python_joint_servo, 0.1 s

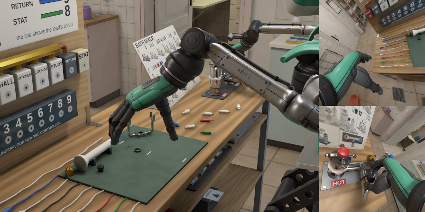R joints 66 86 -65 86 63 -58 46, 501 -597 105, -1 0 -100, 79 -61 0, 37, tips 15 21 124, 23 73 125, 6 73 126, -10 40 66, -22 39 59. L joints 101 121 -68 130 83 -82 36, 312 494 273, 1 0 -100, -88 -47 -1, 96, tips 15 12 123, 21 -106 124, 4 -106 125, -13 -107 122, -28 -104 102. Torso joints 269. Base. Camera -103 1175 648, 46 -81 -36, -87 -49 0
right.servo_j([1.157, 1.508, -1.137, 1.503, 1.095, -1.005, 0.798])
right.gripper.move(0.037)
right.move_thumb(0.015, 0.021, 0.124)
right.move_index(0.023, 0.073, 0.125)
right.move_middle(0.006, 0.073, 0.126)
right.move_ring(-0.010, 0.040, 0.066)
right.move_little(-0.022, 0.039, 0.059)
left.servo_j([1.762, 2.118, -1.190, 2.261, 1.444, -1.425, 0.633])
left.gripper.move(0.096)
left.move_thumb(0.015, 0.012, 0.123)
left.move_index(0.021, -0.106, 0.124)
left.move_middle(0.004, -0.106, 0.125)
left.move_ring(-0.013, -0.107, 0.122)
left.move_little(-0.028, -0.104, 0.102)
torso.move(0.269)
base.move(0.000, 0.000, 0.000)

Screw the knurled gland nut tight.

right.servo_j([1.155, 1.512, -1.138, 1.508, 1.095, -1.002, 0.803])
right.gripper.move(0.028)
right.move_thumb(0.015, 0.026, 0.124)
right.move_index(0.023, 0.068, 0.125)
right.move_middle(0.006, 0.067, 0.126)
right.move_little(-0.021, 0.039, 0.059)
